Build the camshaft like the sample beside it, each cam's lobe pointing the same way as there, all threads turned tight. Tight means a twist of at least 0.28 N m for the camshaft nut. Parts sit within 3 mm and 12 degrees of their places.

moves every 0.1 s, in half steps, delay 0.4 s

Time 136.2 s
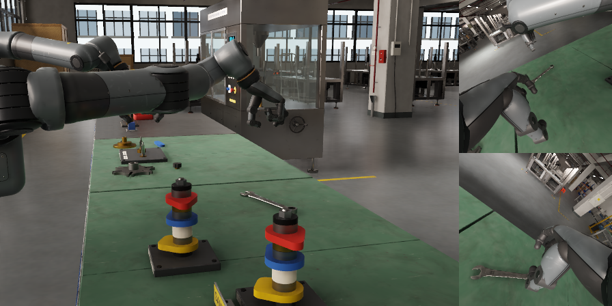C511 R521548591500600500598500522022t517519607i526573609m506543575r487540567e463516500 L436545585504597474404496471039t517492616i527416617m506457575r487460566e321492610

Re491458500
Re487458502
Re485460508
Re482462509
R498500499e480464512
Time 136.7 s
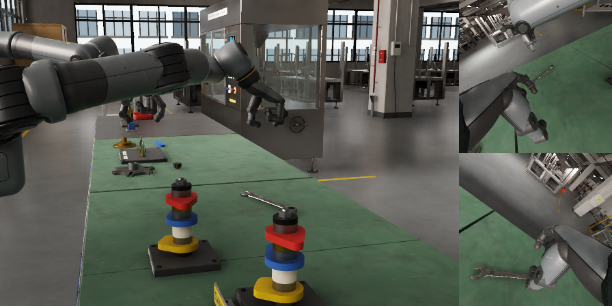C511 R521548591500600500598500522022t517519607i526573609m506543575r487540567e462504499 L436545585504597474404496471039t517492616i527416617m506457575r487460566e321492610

Re477468513
R500498500
hold
hold
R500518496e501496498
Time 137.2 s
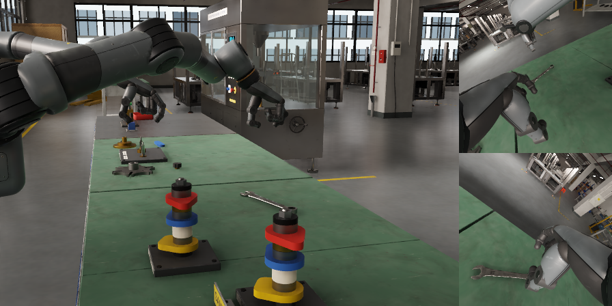C511 R521548591500600500598500522022t517519607i526573609m506543575r487540567e458496501 L436545584504597474404496471039t517492616i527416617m506457575r487460566e321492610

R499536493
R500552491
R503566490
R506584489
R505594491e509534505
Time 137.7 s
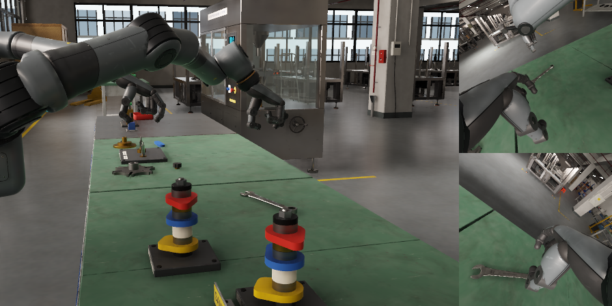C511 R521550590500600500598500522022t517519607i526573609m506543575r487540567e457494502 L436545585504597474404496471039t517492616i527416617m506457575r487460566e321492610

R505602491e507542508
R505604491e505548512
R501594494
R499580497
R497566501
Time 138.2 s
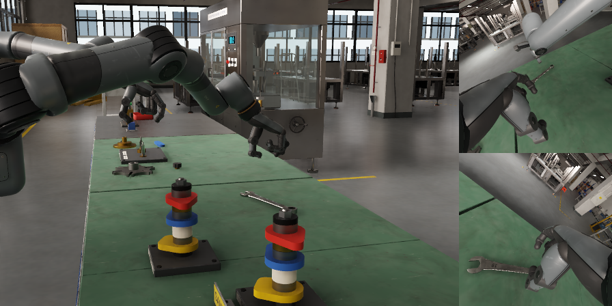C511 R522574588500600500598500522022t517519607i526573609m506543575r487540567e460502502 L436545584504597474404496471039t517492616i527416617m506457575r487460566e321492610

R496550503500502500500
R496528503
hold
hold
hold
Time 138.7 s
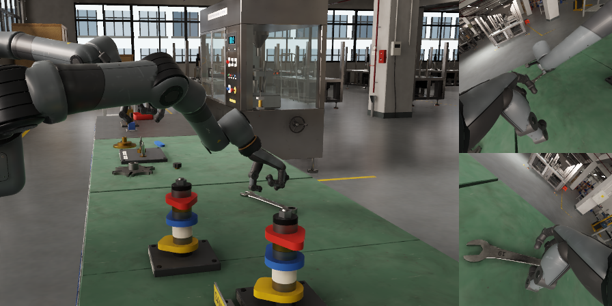C511 R522595587500600500598500522022t517519607i526573609m506543575r487540567e460515504 L436545585504597474404496471039t517492616i527416617m506457575r487460566e321492610

hold
hold
hold
R501498498
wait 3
R499508511500498500500t500505500i500495500
R498516521
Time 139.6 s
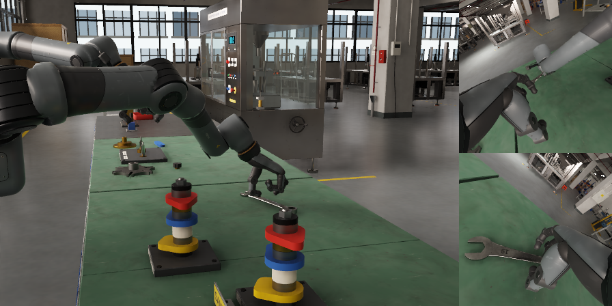C511 R522596587500600500598500521022t517519607i526573609m506543575r487540567e460515505 L436545585504597474404496471039t517492616i527416617m506457575r487460566e321492610

R497524523500498500500
R500524518i500498500
R499522511i500497499m500500499r500500499
R498518504t500498500i500499500m500501500r500500499
R500512500t500500499i500498500
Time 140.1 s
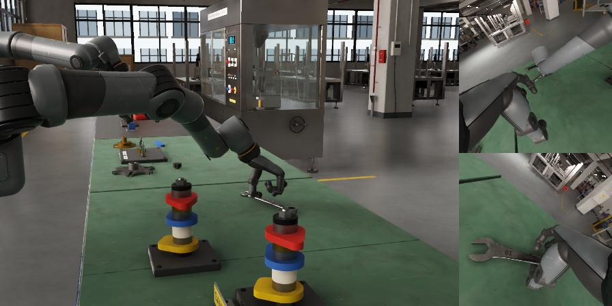C511 R522599591500600500597500522016t517524608i526569609m506543575r487540567e457521508 L436545585504597474404496471039t517492616i527416617m506457575r487460566e321492610

R500506500t500501500i500501501r500500501
R500506500r500500501
Ri500502501m500499500
hold
hold
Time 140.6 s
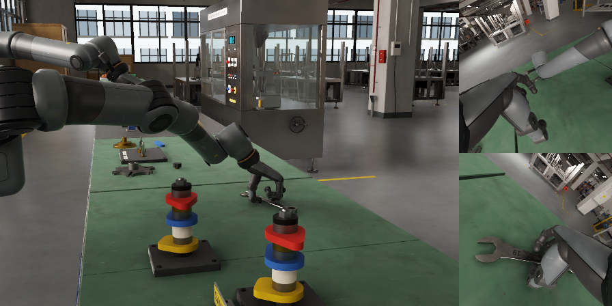C511 R522603592500600500597500523014t517524607i526566608m506544575r487540566e454527510 L436545584504597475404496471039t517492616i527416617m506457575r487460566e321492610

Rt500505501i500496501
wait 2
Rt500498500i500495500
Rt500498500i500499500
Rt501507497i499492496m500500498r500500498
Rt502517493i499486492m500500497r500500497
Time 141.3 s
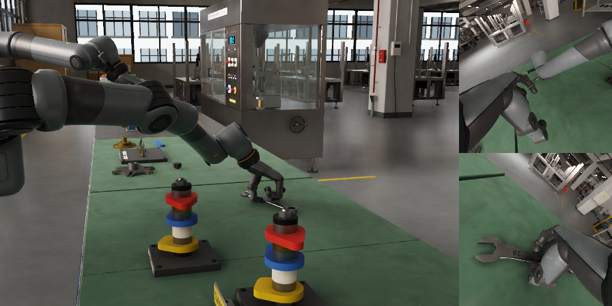C511 R522602592500600500597499523009t517528608i526564609m506543575r487540567e454527510 L436545584504597474404496471039t517492616i527416617m506457575r487460566e321492610

Rt503522490i498481488
Ri499483490m500500497r500500497
Rt504519492i499482490m500500497r500500497
Rt504516494i499484492m500500497
Rt504513495i499487493m500500497r500500497
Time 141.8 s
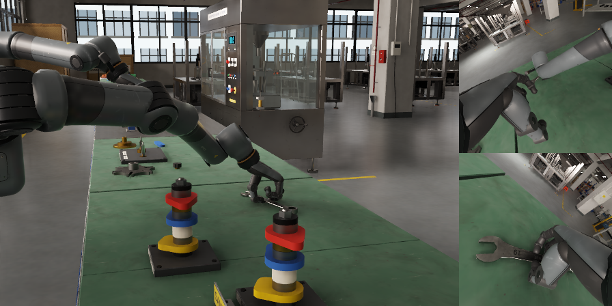C511 R522603592500600500597500523004t517531606i525560607m506543573r487540565e454527510 L436545584504597474404496471039t517492616i527416617m506457575r487460566e321492610

Rt503510496i499489494m500500497r500500497
R501504498t503507498i499492496m500500497
R501496498t503504499i500495498m500501498r500501499
R501486498t502501500i500498499m500501500
R500476500t502500500m500500502r500501502
